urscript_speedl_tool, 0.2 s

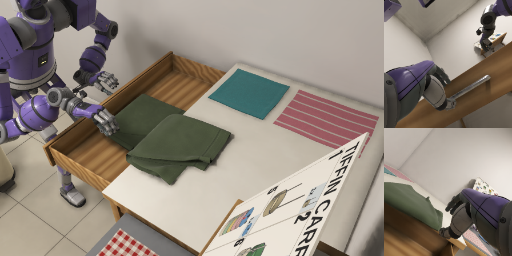R -306 851 909, 55 74 -38, 65 -67 -36, 46, tips 15 16 124, 21 77 126, 4 77 125, -13 78 122. L -396 990 1329, 76 37 -53, -31 93 21, 42, tips 14 -19 124, 21 -76 125, 4 -75 125, -12 -76 121. Base. Camera 1744, -2 68 73, 100 3 0

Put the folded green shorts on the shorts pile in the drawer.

speedl(in_tool([0.000, 0.000, 0.000, 0.00, 0.00, 0.00]), a=5) # right
rq_move(132) # right
set_thumb([0.000, 0.000, 0.000]) # right
set_index([0.000, 0.000, 0.000]) # right
set_middle([0.000, 0.000, 0.000]) # right
set_ring([0.000, 0.000, 0.000]) # right
speedl(in_tool([0.038, -0.128, -0.027, 0.06, 0.00, -0.01]), a=5) # left
rq_move(133) # left
set_thumb([0.005, 0.006, 0.000]) # left
set_index([0.000, -0.010, 0.000]) # left
set_middle([0.000, -0.005, 0.000]) # left
set_ring([0.000, -0.009, 0.000]) # left
set_base([0.000, 0.000, 0.00])
